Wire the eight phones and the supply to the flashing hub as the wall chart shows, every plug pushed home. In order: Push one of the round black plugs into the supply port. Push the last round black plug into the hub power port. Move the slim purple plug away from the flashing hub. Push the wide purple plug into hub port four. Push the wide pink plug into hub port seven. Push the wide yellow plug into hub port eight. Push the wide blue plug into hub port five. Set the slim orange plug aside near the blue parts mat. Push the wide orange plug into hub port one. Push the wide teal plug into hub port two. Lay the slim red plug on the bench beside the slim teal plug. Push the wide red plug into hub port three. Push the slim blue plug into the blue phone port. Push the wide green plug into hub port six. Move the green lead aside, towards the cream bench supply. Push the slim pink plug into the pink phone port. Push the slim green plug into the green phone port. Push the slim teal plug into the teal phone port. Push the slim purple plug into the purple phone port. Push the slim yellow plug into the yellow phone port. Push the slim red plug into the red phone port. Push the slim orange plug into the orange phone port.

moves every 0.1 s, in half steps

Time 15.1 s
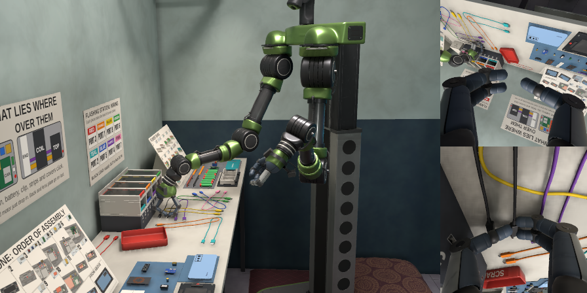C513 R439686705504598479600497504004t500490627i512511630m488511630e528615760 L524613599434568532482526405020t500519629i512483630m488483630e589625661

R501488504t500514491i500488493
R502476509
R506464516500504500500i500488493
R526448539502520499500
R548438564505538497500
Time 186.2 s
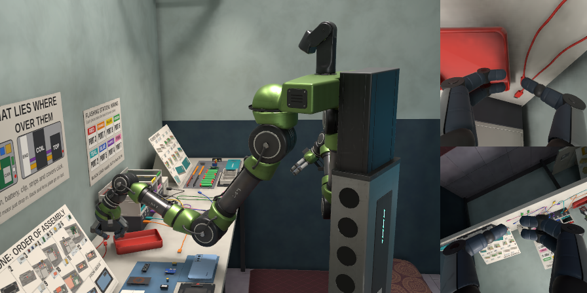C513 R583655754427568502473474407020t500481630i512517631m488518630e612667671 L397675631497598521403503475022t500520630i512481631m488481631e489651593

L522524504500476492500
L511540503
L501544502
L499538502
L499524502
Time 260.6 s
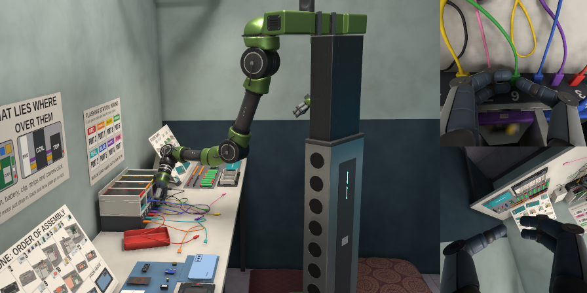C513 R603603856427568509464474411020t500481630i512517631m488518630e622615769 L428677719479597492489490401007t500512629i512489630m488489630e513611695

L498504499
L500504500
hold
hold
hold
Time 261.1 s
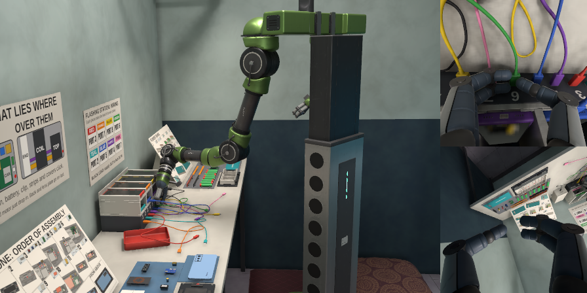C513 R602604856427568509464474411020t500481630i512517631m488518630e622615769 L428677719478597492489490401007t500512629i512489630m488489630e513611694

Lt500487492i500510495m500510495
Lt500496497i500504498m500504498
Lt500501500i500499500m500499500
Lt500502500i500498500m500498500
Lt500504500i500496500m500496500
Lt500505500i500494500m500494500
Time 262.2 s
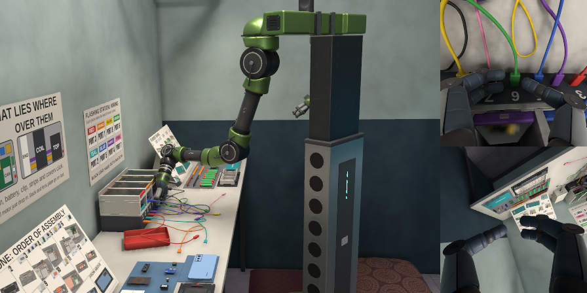C513 R602604856427568509464474411020t500481630i512517631m488518630e622615769 L428677719478597493489490401026t500521630i512479630m488477630e513611694

L506488500
L511476499m500499501
L516462501i500501501m500501501
L523452501500502500500t500498500i500504500m500504500
L547444504502510501500i500505500m500505500
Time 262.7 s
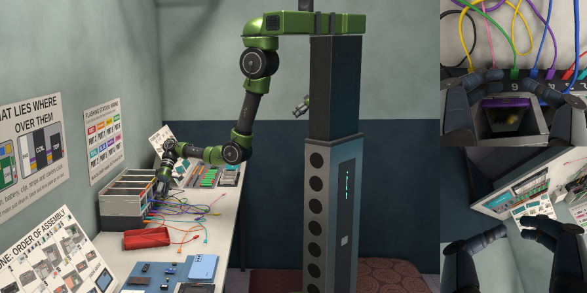C513 R602604856427568509464474411020t500481630i512517631m488518630e622615769 L431669720478597493488490401025t500520630i512478631m488478631e516612693

L575444508506522502500t500498499i500501499m500502499
L601456511508532500500t500495497i500504498m500504498
L614474511507540496500t500498499i500502499m500502499
L614510511505542491500t500496499i500504499m500504499
L603544510502542488500t500503502i500501501m500501501
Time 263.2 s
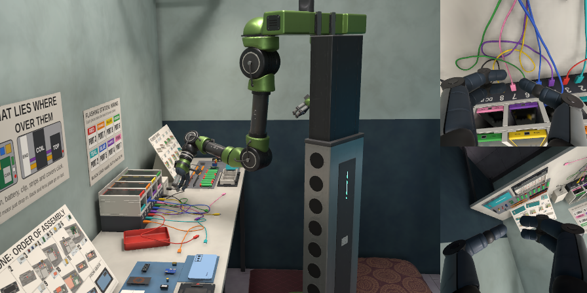C513 R602603856427568509464474411020t500481630i512517631m488518630e622615769 L454663722480598503462495408016t500516628i512482629m488483630e535616682

L581560510500532487500m500500501
L555558506501524490500
L529538502
hold
hold
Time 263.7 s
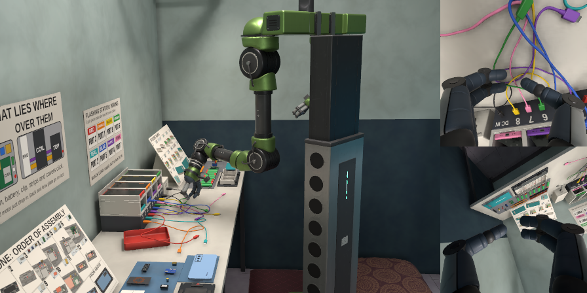C513 R602604856427568509464474411020t500481630i512517631m488518630e622615769 L463672724486599506450497414020t500519630i512482631m488482631e542616675

hold
L501502498
L501500498
R501490498e501490504 L501492498e498490501
R501474498e501472504 L501476498e498474501
R501456498e500456506 L501456498e498458501
R501444496e502448509 L501444498e498450501
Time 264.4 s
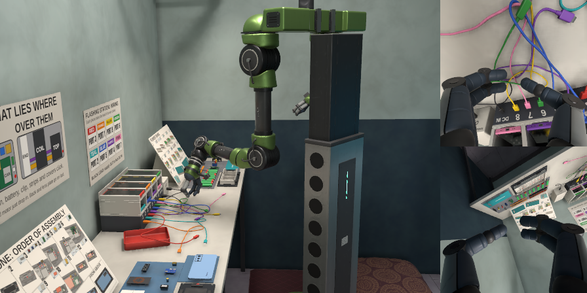C513 R602599856427568509464474411020t500481630i512517631m488518630e622611769 L463668724486599505450497414020t500519630i512482631m488482631e542612675

R501440496e501448511 L501442498e498450501
R501446496e502450509 L501448498e498450501
R501460498e500452500 L501460498e498452501
R501478498e499464496 Le498464501
hold
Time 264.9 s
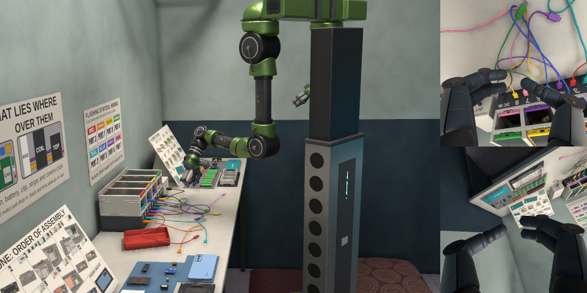C513 R602588856427568509464474411020t500481630i512517631m488518630e622600769 L463657724486599506450497414020t500519630i512482631m488482631e542602675

hold
hold
hold
hold
L510520501501514498500
L522544504502528494500
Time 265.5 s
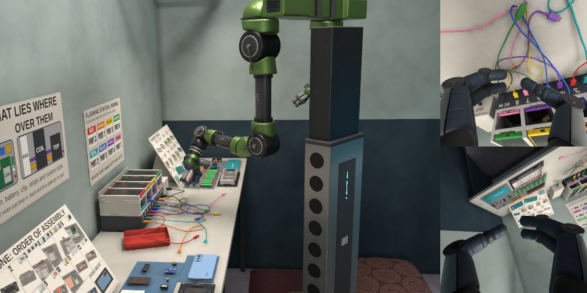C513 R602588856427568509464474411020t500481630i512517631m488518630e622600769 L463658724486599506448498415020t500519630i512482631m488482631e542601675

L535570508504544493500
L541582508506552493500
L536574506506546493500
L526556504506534495500
L516534503505520497500
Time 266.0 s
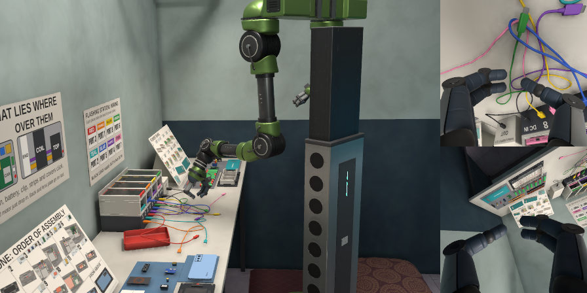C513 R602588856427568509464474411020t500481630i512517631m488518630e622600769 L471673726494599512423503436020t500519630i512482631m488482631e546600670

L510520501502512499500
L504510499
hold
L501502498
hold
hold
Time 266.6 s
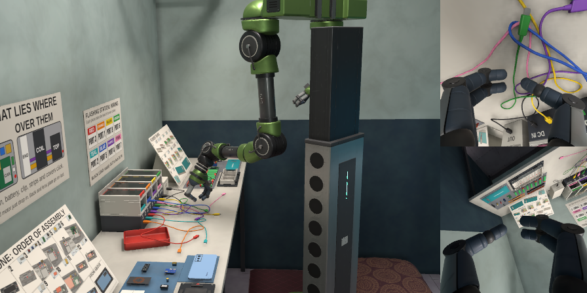C513 R602588856427568509464474411020t500481630i512517631m488518630e622600769 L472676726496599513420504440020t500519630i512482631m488482631e547600669

L502522492502506501500t500498499i500501499m500501499
L505540489502510501500t500493496i500505498m500505498
L506548487502510501500t500498499i500501500m500501500
L502542492t500493497i500505498m500505498
L501534496t500500502i500501501m500501501
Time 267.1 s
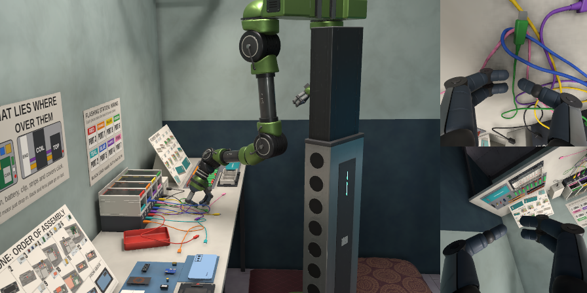C513 R602588856427568509464474411020t500481630i512517631m488518630e622600769 L473683725496599514417505445013t500515627i512485630m488485630e548600669

L501526498t500498499i500503499m500503499
L501516498t500502503i500500502m500500502
L501510498i500500501
Lm500499501
hold
L501504498t500496500i500504500m500504500
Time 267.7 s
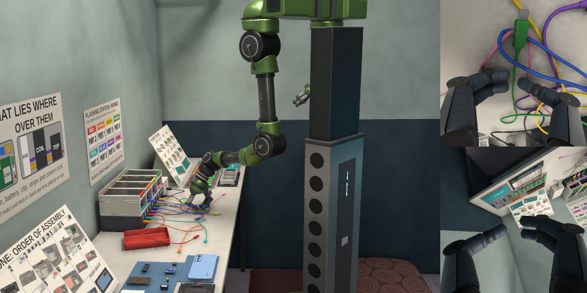C513 R602588856427568509464474411020t500481630i512517631m488518630e622600769 L473686725496599514417505445011t500514629i512486630m488486631e547600670

Lt500495500i500505500m500505500
Lt500495500i500505500m500505500
Lt500495500i500505500m500505500
Lt500496500i500505500m500505500
Lt500496501i500505500m500505500
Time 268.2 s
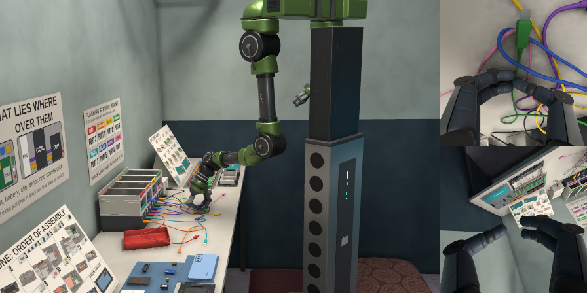C513 R602588856427568509464474411020t500481630i512517631m488518630e622600769 L473686725496599514417505445000t500507629i512493631m488493631e547600670

Lt500495501i500505500m500505500
Lt500495500i500506500m500506500
Lt500499499i500504499m500503499
Lt500492495i500507496m500507496
Lt500486489i500512492m500511492
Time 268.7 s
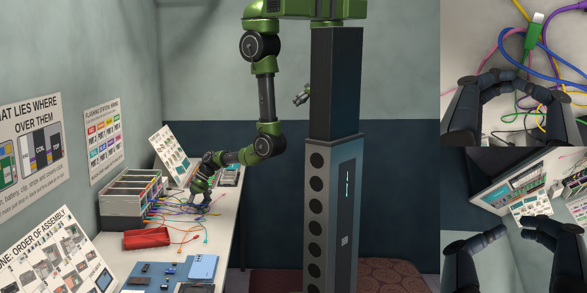C513 R602588856427568509464474411020t500481630i512517631m488518630e622600769 L473685725496599514417505445000t500506630i512496632m488496632e547600670

Lt500481485i500515490m500514490
Lt500485489i500512492m500511492
Lt500487490i500511493m500510493
Lt500486489i500512492m500511493
L499504498t500485488i500513492m500512492
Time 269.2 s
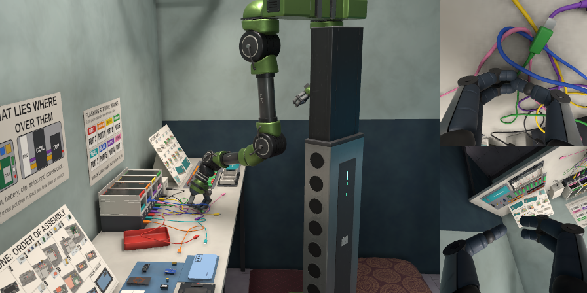C513 R602588856427568509464474411020t500481630i512517631m488518630e622600769 L473686725496599514417505445000t500504629i512496631m488497631e547600670

Lt500483487i500514491m500513491
hold
L501504498
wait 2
L501496498
L500486500
L501464504
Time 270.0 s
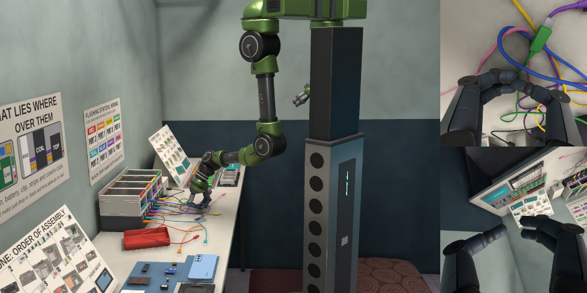C513 R602588856427568509464474411020t500481630i512517631m488518630e622600769 L473685725496599514417505445000t500504629i512496631m488498630e547600670

L501444511t500487490i500512493m500510494
L503428518t500490493i500509495m500507495
L507420527t500492495i500507496m500506497
L511426539500496500500t500490493i500508495m500507495
L512436550500492500500t500488492i500510494m500508495
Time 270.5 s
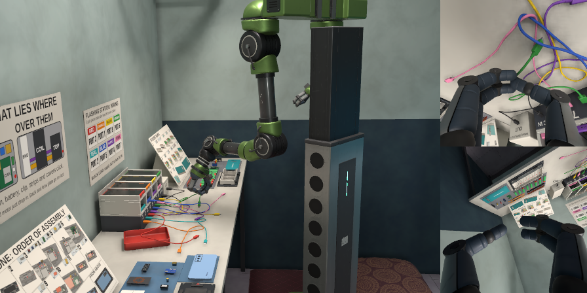C513 R602588856427568509464474411020t500481630i512517631m488518630e622600769 L474668731495599514417504444000t500504629i512496631m488498631e548600668

L515458561500488500500t500487491i500511493m500510494
L515478569500486500500t500486489i500512492m500511492
L514506573501484498500t500487490m500511493
L507528575501484498500t500490493i500509494m500508495
L499550573501484498500t500492495i500507496m500506496
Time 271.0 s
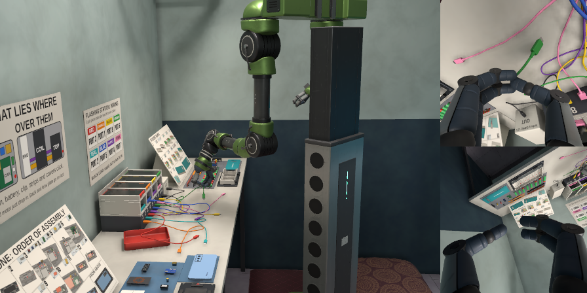C513 R602588856427568509464474411020t500481630i512517631m488518630e622600769 L477667747494599513425504435000t500504629i512496631m488498631e540601677

L492564569500486500500
L484570562500488500500t500491494i500509495m500507496
L478570554500490500500t500489492i500510494m500509495
L474562546500492500500t500488491i500511493m500510494
L472552538502494501500t500486489i500512491m500511492
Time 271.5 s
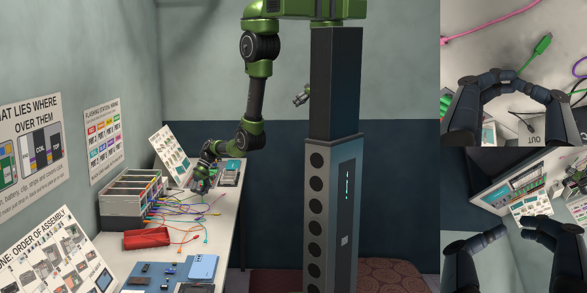C513 R602588856427568509464474411020t500481630i512517631m488518630e622600769 L472682760493599512431504428000t500504629i512496631m488498631e530599694

L475536528502496501500t500485488i500513491m500512492
L482522518t500484487i500514490m500513491
L489510509t500486488i500513491m500511492
Lt500489492i500510493m500507495
L498502499t500493496i500507496m500504498
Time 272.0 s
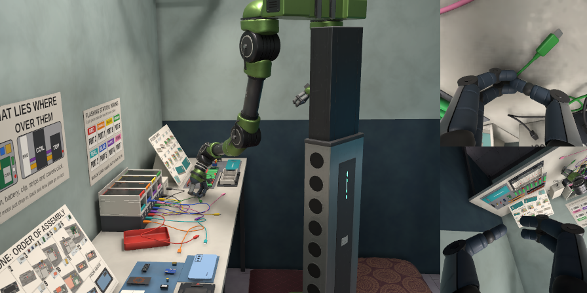C513 R602588856427568509464474411020t500481630i512517631m488518630e622600769 L469685764493599513431504427000t500503628i512496631m488500630e526597701

hold
hold
hold
Lt500493495
hold
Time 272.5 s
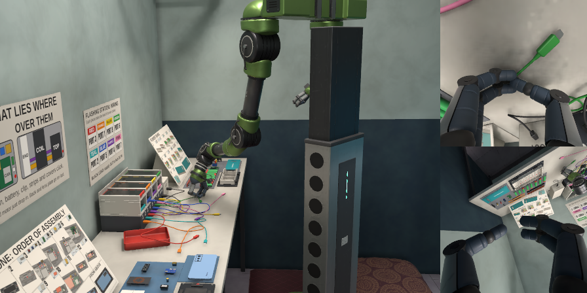C513 R602588856427568509464474411020t500481630i512517631m488518630e622600769 L469685764493599513431504427000t500503629i512496631m488499630e526597701

L500500500
hold
hold
hold
hold
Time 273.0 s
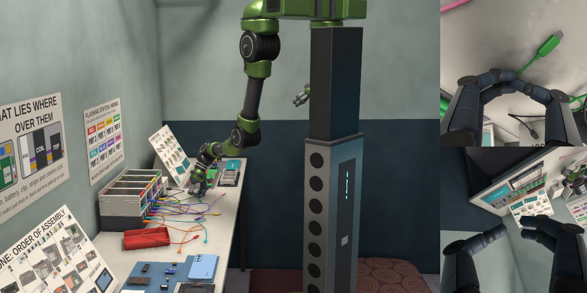C513 R602588856427568509464474411020t500481630i512517631m488518630e622600769 L469685764493599513431504427000t500503629i512495631m488499630e526597701

L489502495500494500500
L475500493500488500500
L464500489500482500500
L460502486500480500500
L460504486500480500500
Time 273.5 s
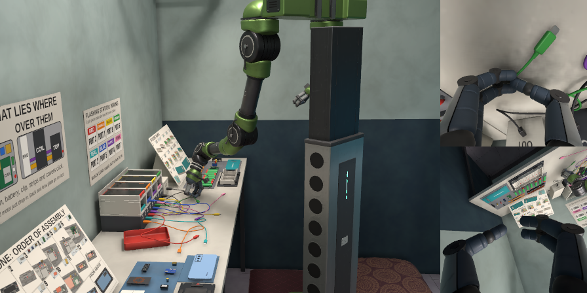C513 R602588856427568509464474411020t500481630i512517631m488518630e622600769 L463685763491599512440504420000t500503629i512495631m488499630e522596703

L465506483500482500500
L478504489
L490502493
hold
hold
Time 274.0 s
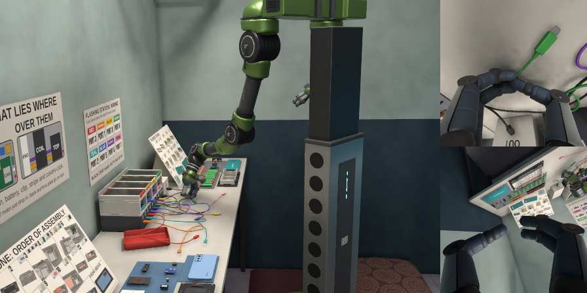C513 R602588856427568509464474411020t500481630i512517631m488518630e622600769 L459686761491599511445504417000t500503629i512496631m488499630e520595705

hold
hold
hold
Lt500495496i500506496m500503497
Lt500503499i500498498m500495499
Lt500513500i500490499m500489499
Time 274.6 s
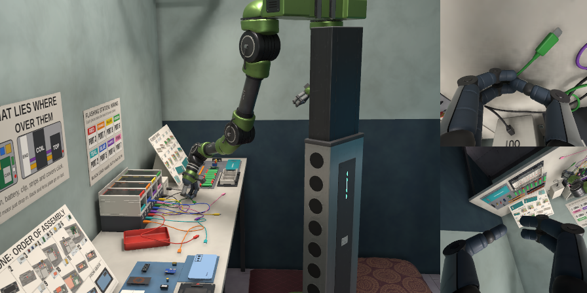C513 R602588856427568509464474411020t500481630i512517631m488518630e622600769 L459686761490599511445504417000t500504628i512496631m488498630e520595705

Lt500514501i500488500m500488500
Lt500514502i500488501m500487502
Lt500507501m500492501
Li500497500
Lm500498500
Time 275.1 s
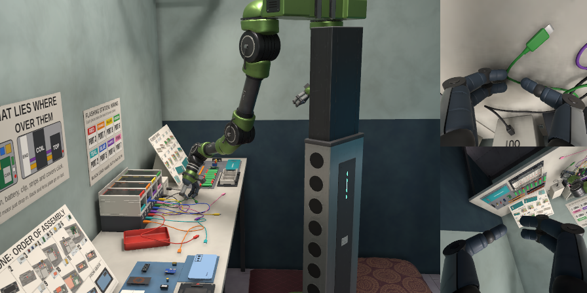C513 R602588856427568509464474411020t500481630i512517631m488518630e622600769 L459686761490599511445504417020t500519630i512482631m488483630e520595705

L501494498
L501482498
L501466498
L501452498
L515450505499512502500
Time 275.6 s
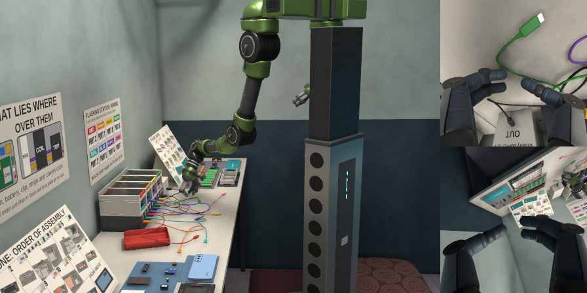C513 R602588856427568509464474411020t500481630i512517631m488518630e622600769 L459680761490599511445504417021t500520630i512482631m488482631e521596703

L542460515499536504500
L568472523496558505500
L582480527496572507500
L586484526498576508500
L587490524500578506500
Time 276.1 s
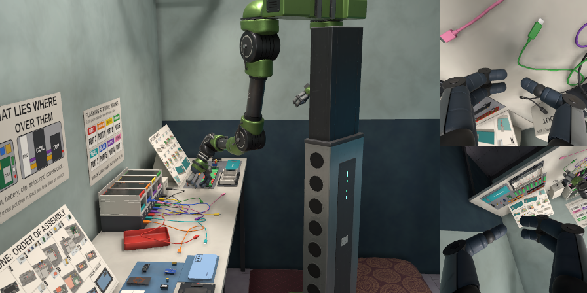C513 R602588856427568509464474411020t500481630i512517631m488518630e622600769 L473673766491599513415499447021t500520630i512482631m488482631e531600693

L585496523502578507500
L583502523504578507500
L583506523506578508500
L583508523507578506500
L574508518507570506500
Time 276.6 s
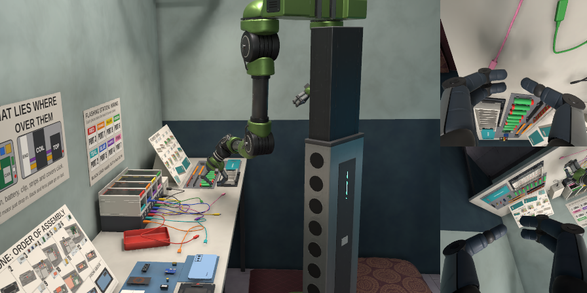C513 R602588856427568509464474411020t500481630i512517631m488518630e622600769 L492673772495598519400494505021t500520630i512482631m488482631e538601680

L557508513507554506500
L538508507505536504500
L520506502504520501500
L511504499502510501500
hold
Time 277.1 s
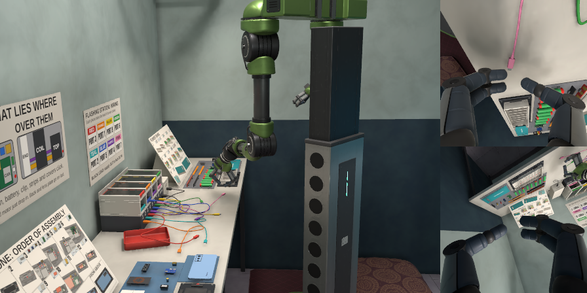C513 R602588856427568509464474411020t500481630i512517631m488518630e622600769 L501674774498598522406491532021t500520630i512482631m488482631e540601675

hold
hold
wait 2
L496520493500514500500
L493536488500526500500
L495550488501524498500
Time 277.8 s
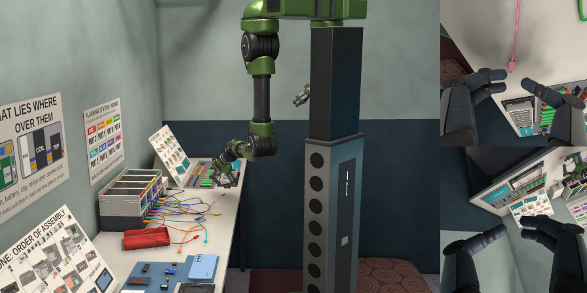C513 R602588856427568509464474411020t500481630i512517631m488518630e622600769 L500677773500598522409491539021t500520630i512482631m488482631e540601674

L498548493
L501540498
L501530498
L501522498
L501516498
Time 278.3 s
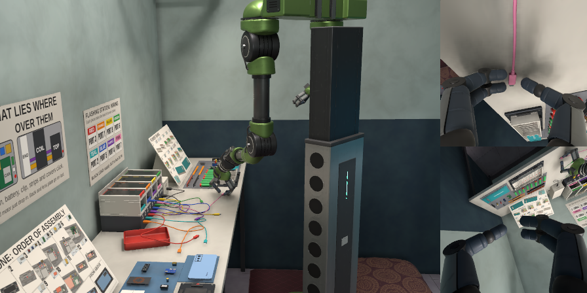C513 R602588856427568509464474411020t500481630i512517631m488518630e622600769 L500685773502597522411491544021t500520630i512482631m488482631e540601676

L501510498
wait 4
Li500499501
hold
hold
hold
L501502498t500496500i500503501m500504500
Lt500495500i500504501m500505500
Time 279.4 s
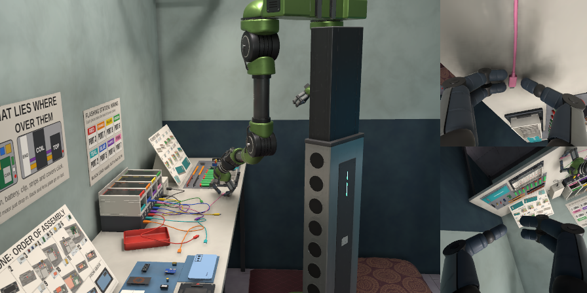C513 R602588856427568509464474411020t500481630i512517631m488518630e622600769 L500686773502597522411491544019t500519630i512483630m488483631e539601676

Lt500495500i500505500m500505500
Lt500495500i500505500m500505500
Lt500495500i500505500m500505500
L500502500t500495500i500505500m500505500
Lt500499500i500500501m500501500
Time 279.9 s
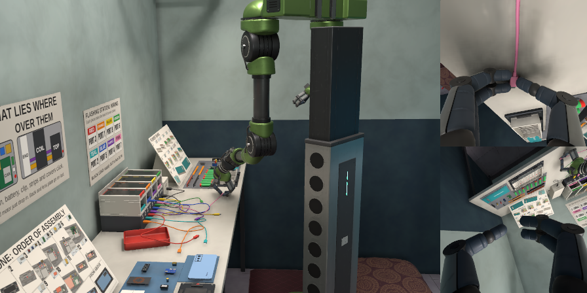C513 R602588856427568509464474411020t500481630i512517631m488518630e622600769 L500685773502597522411491544006t500512630i512489631m488489631e539601676

Lt500497497i500502498m500502498
hold
Lt500496498i500504498m500504498
Lt500496499
hold
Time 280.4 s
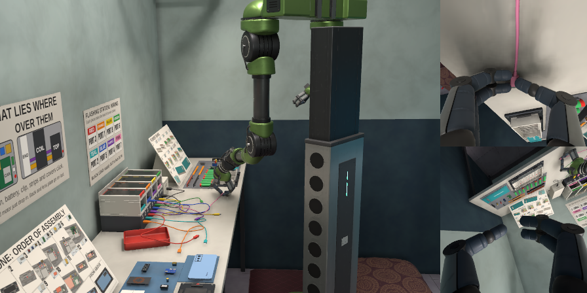C513 R602588856427568509464474411020t500481630i512517631m488518630e622600769 L500685773502597523411491544004t500510628i512489630m488490631e539601676

Lt500496498m500505498
hold
Lt500495497i500505497
L501498498i500506497m500506496
L499490496t500494497
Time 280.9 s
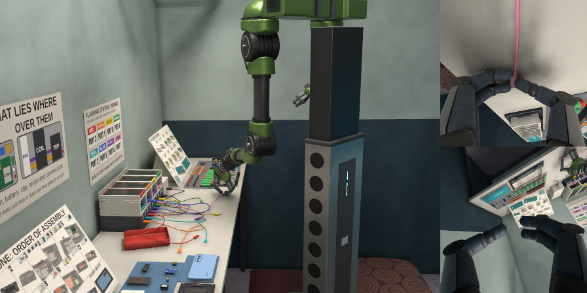C513 R602588856427568509464474411020t500481630i512517631m488518630e622600769 L500685773502597523411491544004t500510628i512489631m488490631e539601676

L498476491i500506497m500507496
L496462486500496500500t500493496i500506497
L485442479500478500500t500492495
L469420472500456500500
L443402460500432500500t500491494i500507496m500508496
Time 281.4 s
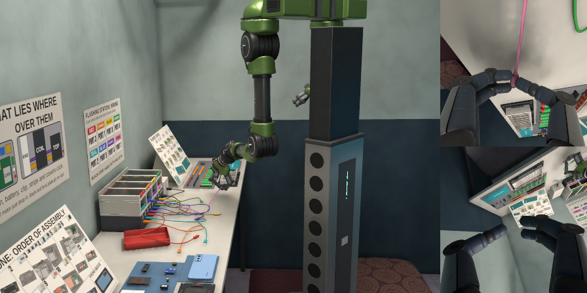C513 R602588856427568509464474411020t500481630i512517631m488518630e622600769 L498675770499597523406491533004t500510629i512490630m488490631e541601672

L417392450500416500500
L392402443499400502500t500490493i500508496
L374422439499390502500
L362452438498384501500t500489492m500509495
L360480437498384499500
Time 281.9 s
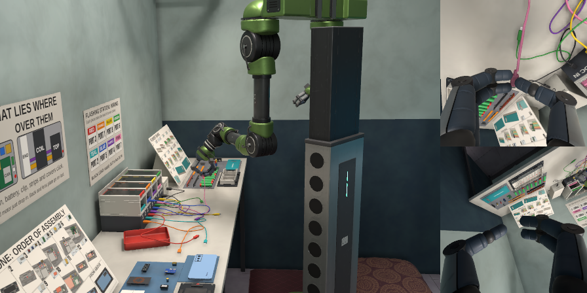C513 R602588856427568509464474411020t500481630i512517631m488518630e622600769 L473655758484597516409492460003t500510629i512490631m488490631e538601679

L379498449498400499500t500488492i500509495m500510495
L403508462498418501500
L418514475498430501500t500487491i500510494m500511494
L421520478498432501500
L419532478498434501500t500486490i500511494
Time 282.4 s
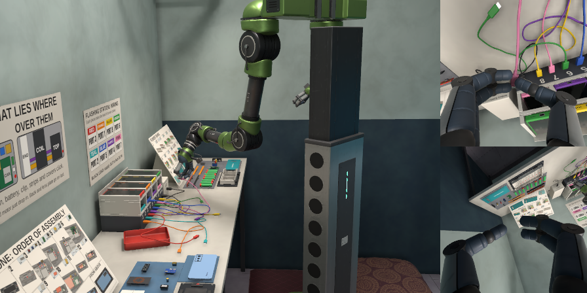C513 R602588856427568509464474411020t500481630i512517631m488518630e622600769 L450657749478597503453492412003t500510629i512490631m488490631e525598696

L421542476498436501500
L435542479500450500500t500485489i500512493m500512493
L455532484500464500500
L474520488500480500500t500484488m500513492
L487512494500490500500
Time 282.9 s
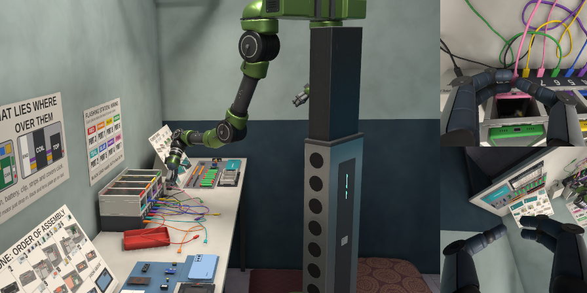C513 R602588856427568509464474411020t500481630i512517631m488518630e622600769 L437664745478597494487491401003t500510629i512490631m488490631e511592706

hold
hold
L499502498
hold
hold
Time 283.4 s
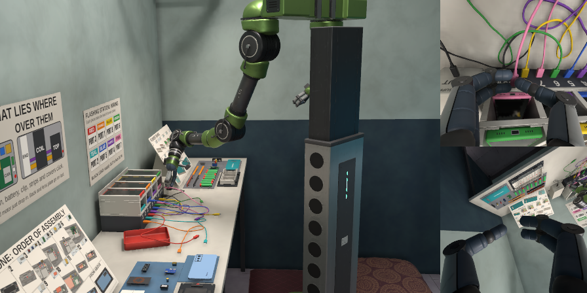C513 R602588856427568509464474411020t500481630i512517631m488518630e622600769 L436665745479597493489491401003t500510629i512490631m488490631e510592707

hold
hold
L490502499
L480502498500498500500
L475500499
L479500500
